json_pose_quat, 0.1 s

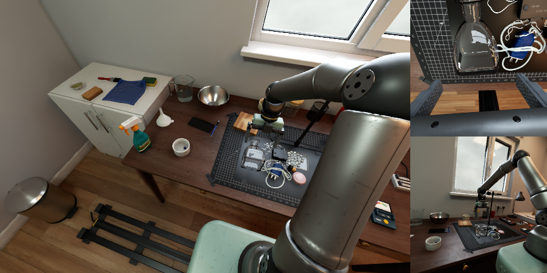R 478 75 173, -27 -2 -96, 7 -100 0, 110. Camera 3 173 754, 59 19 -79, 31 -95 0
{"arm": {"position": [0.478, 0.075, 0.173], "rotation": [0.005, 0.990, 0.035, -0.139], "gripper": 0.110}}

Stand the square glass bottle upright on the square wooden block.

{"arm": {"position": [0.485, 0.077, 0.143], "rotation": [0.007, 0.983, 0.030, -0.178]}}
